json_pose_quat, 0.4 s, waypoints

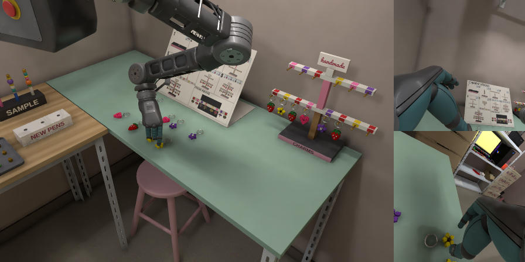R 160 -230 44, 0 0 -100, -77 -64 0, 23, tips 15 21 124, 15 73 125, 6 43 74, -10 40 66. L 242 254 328, 15 -84 -52, -92 7 -38, 96, tips 15 12 123, 21 -106 124, 4 -106 125, -13 -107 122. Base. Camera -551 -703 724, 72 33 -61, 41 -91 0
{"right": {"position": [0.160, -0.230, 0.044], "rotation": [0.001, -0.905, 0.426, -0.002], "gripper": 0.023, "thumb": [0.015, 0.021, 0.124], "index": [0.015, 0.073, 0.125], "middle": [0.006, 0.043, 0.074], "ring": [-0.010, 0.040, 0.066]}, "left": {"position": [0.242, 0.254, 0.328], "rotation": [0.221, 0.523, -0.698, 0.436], "gripper": 0.096, "thumb": [0.015, 0.012, 0.123], "index": [0.021, -0.106, 0.124], "middle": [0.004, -0.106, 0.125], "ring": [-0.013, -0.107, 0.122]}, "base": [0.000, 0.000, 0.000]}

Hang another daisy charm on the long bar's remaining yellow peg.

{"right": {"position": [0.165, -0.233, 0.014], "rotation": [0.001, -0.903, 0.429, -0.003], "thumb": [0.015, 0.020, 0.124], "index": [0.014, 0.072, 0.125], "ring": [-0.010, 0.041, 0.065]}, "left": {"rotation": [0.217, 0.525, -0.699, 0.435]}}
